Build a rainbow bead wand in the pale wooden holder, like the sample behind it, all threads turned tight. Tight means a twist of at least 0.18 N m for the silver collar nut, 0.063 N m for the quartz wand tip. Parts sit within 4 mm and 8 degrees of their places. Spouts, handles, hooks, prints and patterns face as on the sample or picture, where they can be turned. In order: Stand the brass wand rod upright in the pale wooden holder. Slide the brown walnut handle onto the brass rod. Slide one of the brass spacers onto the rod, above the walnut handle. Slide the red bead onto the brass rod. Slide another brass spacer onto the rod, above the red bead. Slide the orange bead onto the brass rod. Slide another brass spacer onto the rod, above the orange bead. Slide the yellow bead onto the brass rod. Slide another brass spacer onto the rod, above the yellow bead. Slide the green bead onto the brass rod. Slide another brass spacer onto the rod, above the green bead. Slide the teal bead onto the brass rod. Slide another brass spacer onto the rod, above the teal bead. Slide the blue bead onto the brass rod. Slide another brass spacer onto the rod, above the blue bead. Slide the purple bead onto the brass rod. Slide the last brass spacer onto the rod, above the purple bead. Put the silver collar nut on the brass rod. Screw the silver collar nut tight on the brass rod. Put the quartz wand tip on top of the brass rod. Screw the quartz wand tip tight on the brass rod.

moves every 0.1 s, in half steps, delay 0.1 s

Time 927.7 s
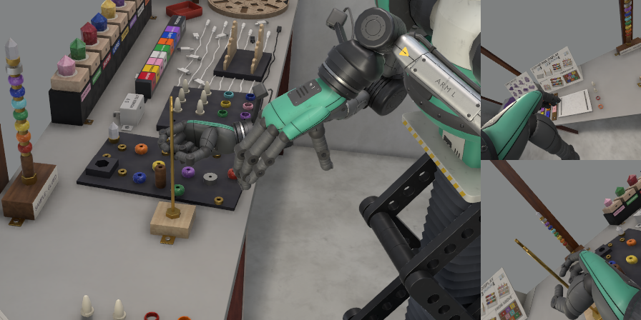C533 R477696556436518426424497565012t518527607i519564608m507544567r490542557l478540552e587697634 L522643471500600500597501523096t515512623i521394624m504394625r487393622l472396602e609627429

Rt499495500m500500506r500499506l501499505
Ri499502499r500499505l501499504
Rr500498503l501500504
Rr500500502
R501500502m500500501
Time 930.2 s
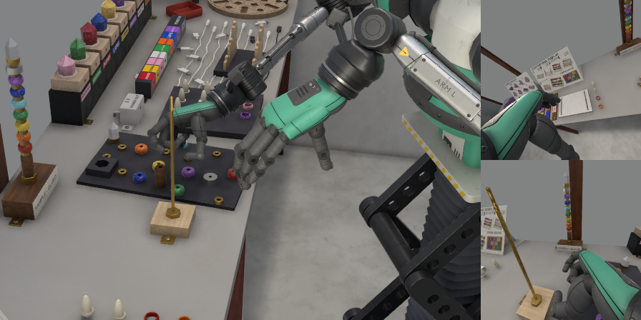C533 R478711576481573434402487514024t516520607i517574607m506544574r490541566l479539559e564661668 L522643471500600500597501523096t515512623i521394624m504394625r487393622l472396602e609627429

R486518515527478490500
R489518515529478492500
R489518515529478492500
R488518514529478492500
R486520518526480491500
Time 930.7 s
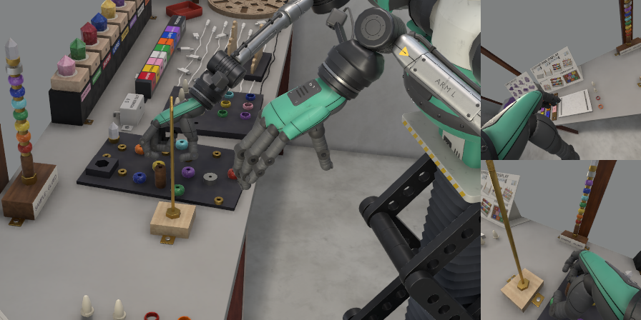C533 R475716581499588453400494493024t516520607i517574607m506544574r490541566l479539559e556653667 L522643471500600500597501523096t515512623i521394624m504394625r487393622l472396602e609627429

R487522522521484492500
R486524525512490496500
R486520525
R490512517
R498504507
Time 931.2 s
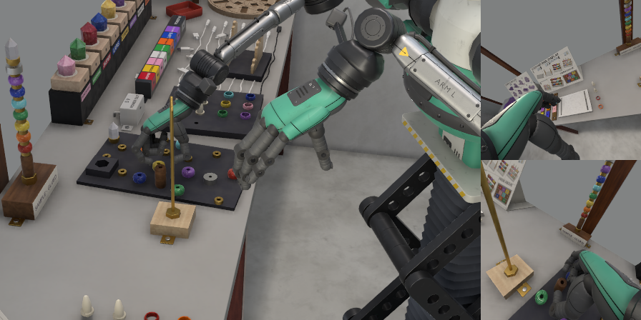C533 R471722587506593464402500482024t516520607i517574607m506544574r490541566l479539559e552653665 L522643471500600500597501523096t515512623i521394624m504394625r487393622l472396602e609627429

hold
R500500500
hold
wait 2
R497510500t501506500i500495501
R494522499
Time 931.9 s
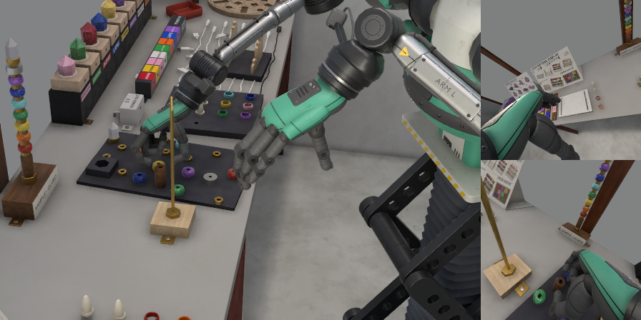C533 R471722588506593464402500482024t516520607i517573607m506544574r490541566l479539559e552653665 L522643471500600500597501523096t515512623i521394624m504394625r487393622l472396602e609627429

R496534498i500495500
R497536500i501494500
R500530500i501495500e494506492
R500518500t500501500i501495500
R501508502t500503500i500495500
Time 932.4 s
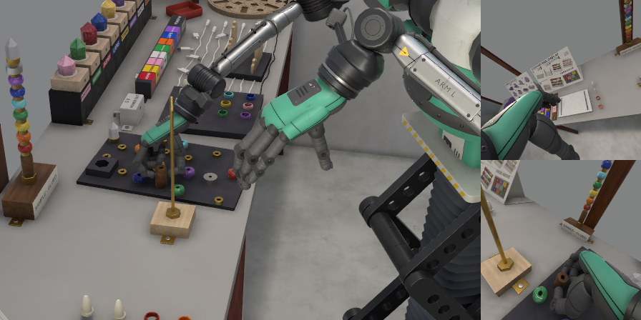C533 R470730587506593464402500482013t517526607i518564608m507544574r490541566l479539559e550656662 L522642471500600500597501523096t515512623i521394624m504394625r487393622l472396602e609627429

R501504502t500504500i500495500
R500502500t500500499i500499499
Rt500502498i500498498m500500499
Rt500504497i501496497m500500497r500500497l500500497
R500498500t500506498i501494498
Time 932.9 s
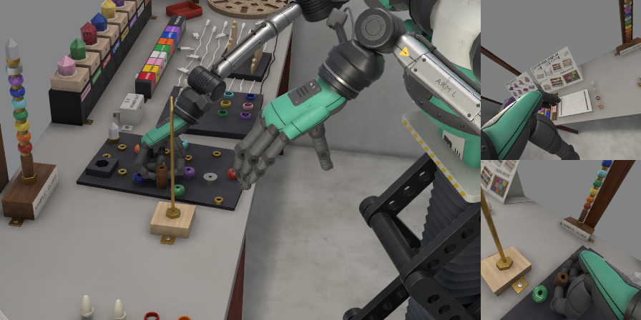C533 R470731587506593464402500482010t517528606i518562607m507544574r490541566l479539559e550656662 L522643471500600500597501523096t515512623i521394624m504394625r487393622l472396602e609627429

R500486500m500500497r500500497
R500468500m500500497r499500497l501501498
R502442493i501493497m500500497l501501498
R505420486m500500497r500500497l501501498
R506406478m500500497r500501497l500500498
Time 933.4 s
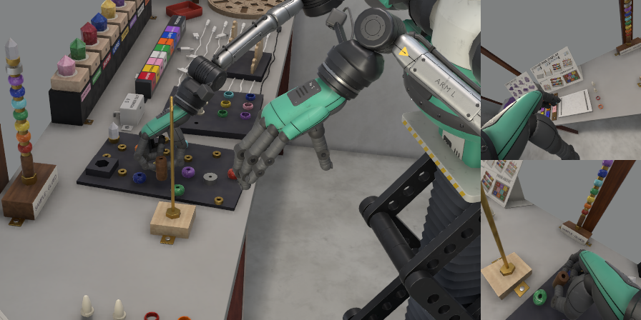C533 R471723586506593464402500482009t518530607i518562608m507544569r490541561l479540555e551654664 L522643471500600500597500523096t515512623i521394624m504394625r487393622l472396602e609627429

R510402473
R510400470t499503498m500500497r500501497l500500498
R509400469
R509402469
R510400470m500501498r499501499l500501499
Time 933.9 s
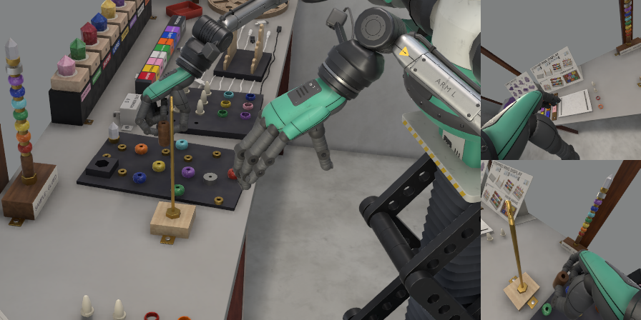C533 R473695579506593465402499483009t518530607i518562608m507544564r490542557l479540552e550646666 L522643471500600500597501523096t515512623i521394624m504394625r487393622l472396602e609627429

R510400470e482476493
R510400470e477474489
R509402469
R511404467
R510414460
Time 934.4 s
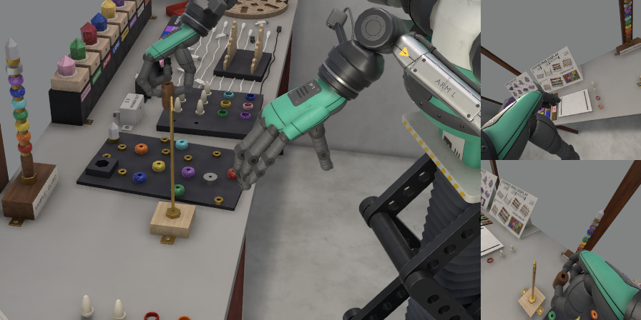C533 R476670571506593465402499482009t518530607i518562608m507545563r489542556l478541551e544641663 L522643471500600500597501523096t515512623i521394624m504394625r487393622l472396602e609627429

R512430452
R509456454
R505478466
R503494480
hold
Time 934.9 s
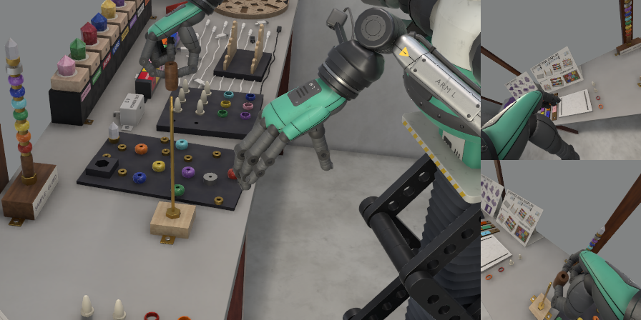C533 R478659561506593465402500482009t518530607i518562608m507545563r489542556l478541551e538640656 L522643471500600500597501523096t515512623i521394624m504394625r487393622l472396602e609627429

hold
hold
hold
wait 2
R500498493503500500500
R501500487
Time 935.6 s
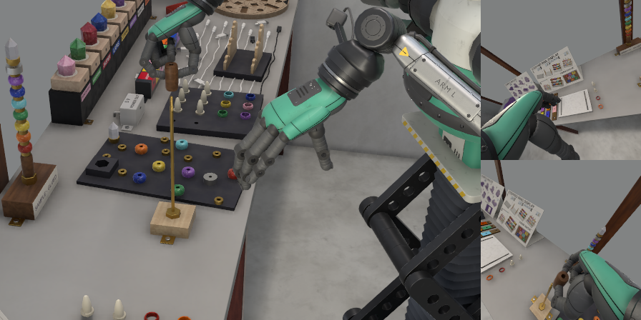C533 R478659561506593465402500482009t518530607i518562608m507545563r489542556l478541551e537640655 L522643471500600500597501523096t515512623i521394624m504394625r487393622l472396602e609627429

R500502483504500502500
R499504486504500502500
R501506492
R500510497
R500514500
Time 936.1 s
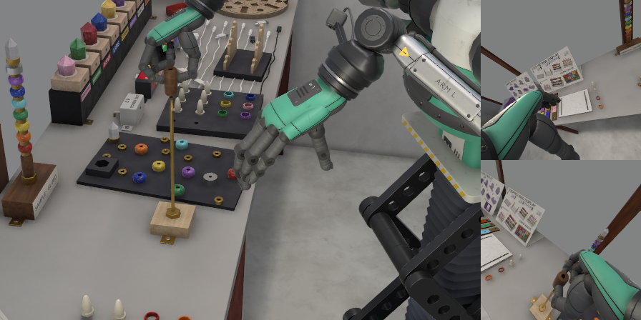C533 R478660558505594467402499482009t518530607i518562608m507545563r489542556l478541551e535641653 L522643471500600500597501523096t515512623i521394624m504394625r487393622l472396602e609627429

R501518502
R501526502
R500540500499500498500
R500566500496500498500
R500590500494500499500e518524511
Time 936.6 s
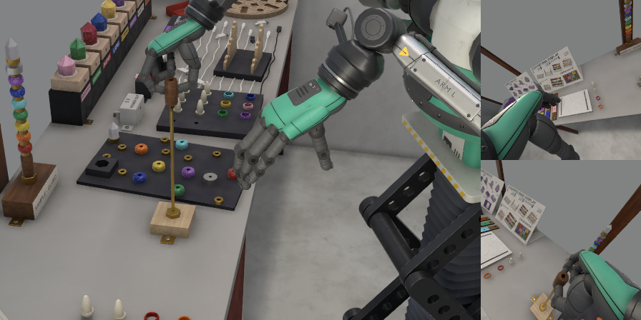C533 R478668558506594467402500482009t518530607i518562608m507545563r489542556l478541551e537644654 L522643471500600500597501523096t515512623i521394624m504394625r487393622l472396602e609627429

R500604500e517526510
R500606500
R501610502
R500608500
R500608500
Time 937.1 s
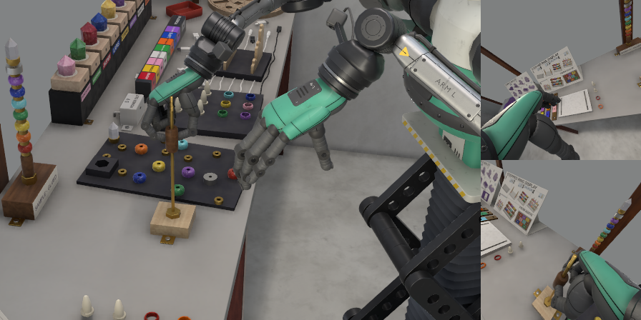C533 R478692558506593465402500482009t518530607i518562608m507545563r489542556l478541551e540651655 L522643471500600500597501523096t515512623i521394624m504394625r487393622l472396602e609627429

R500606500
R501600502
R500592500e505528486
R500568500
R500542500
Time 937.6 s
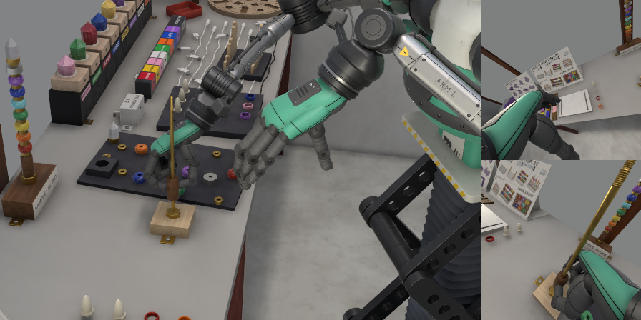C533 R478719558506593465402500482009t518530607i518562608m507545563r489542556l478541551e543660652 L522643471500600500597501523096t515512623i521394624m504394625r487393622l472396602e609627429

R500518500
hold
hold
hold
Rt499501499i501496498
R501498502t500501500i500499500
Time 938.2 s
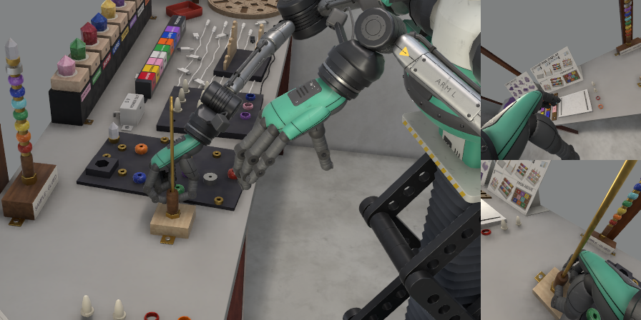C533 R478725558506593465402499482009t518530607i518562608m507545563r489542556l478541551e543662651 L522643471500600500597501523096t515512623i521394624m504394625r487393622l472396602e609627429

R499498506t500499500i500501500
R498498511t500498500i500502500
R497498522t500497500i500502500
R497498537t500497500i500503500
R505500561t499494500i499507499m500499505r500499504l500499503
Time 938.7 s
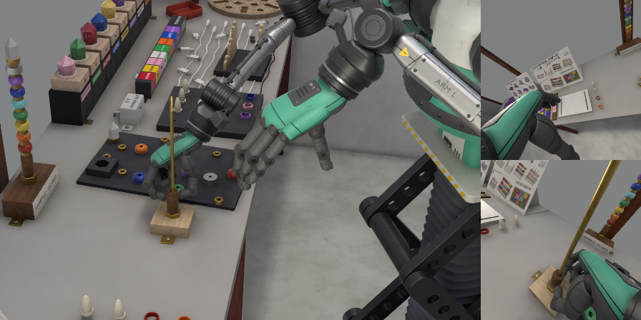C533 R478724561506593465402499482013t518527607i518565608m507545563r489542556l478541551e544661653 L522643471500600500597501523096t515512623i521394624m504394625r487393622l472396602e609627429

R517502584t499496499m500499506
R534502597502500499500m500500506r501497504
R546506600m500500506r500499505l501498503
R549508601m500500505l501498503
R548508599r500501503l501499503
